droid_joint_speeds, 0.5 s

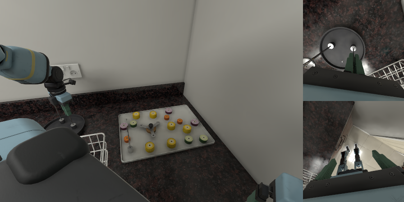R joints 160 14 -139 133 135 -42 71, 275 -112 220, 4 0 -100, 0 -100 0, 110. L joints -10 121 -35 80 140 -53 148, 273 706 120, 1 0 -100, 4 -100 0, 5. Torso joints 522. Base. Head 35 34. Camera 77 51 554, 68 47 -56, 57 -82 0

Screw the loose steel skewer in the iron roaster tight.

[0.01, 0.00, 0.00, 0.00, 0.00, 0.00, 0.00, 0.00, 0.14, -0.09, 0.03, -0.01, -0.20, -0.09, -0.75, 1.00, -0.001, 0.000, 0.000, 0.000, 0.00, 0.00]
